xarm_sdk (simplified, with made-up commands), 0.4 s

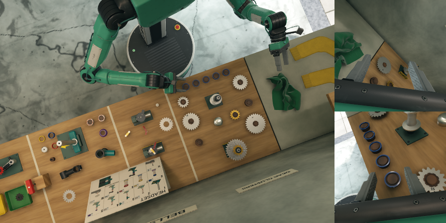R 459 -80 75, 37 70 -61, 88 -47 -1, 55. L 634 350 303, 90 -14 -41, 13 -82 55, 75. Base. Camera 652 -290 1457, -8 4 -100, 48 88 0
right.set_servo_cartesian([458.9, -79.8, 74.9, -178.9, -52.7, 61.0])
right.set_gripper_position(422)
left.set_servo_cartesian([634.1, 349.9, 302.7, 126.5, -46.4, 53.1])
left.set_gripper_position(580)
base.move(0.0, 0.0, 0.0)

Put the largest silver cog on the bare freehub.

right.set_servo_cartesian([458.6, -75.6, 48.8, -179.6, -51.2, 61.5])
left.set_servo_cartesian([690.3, 309.7, 229.9, 122.5, -29.8, 53.4])
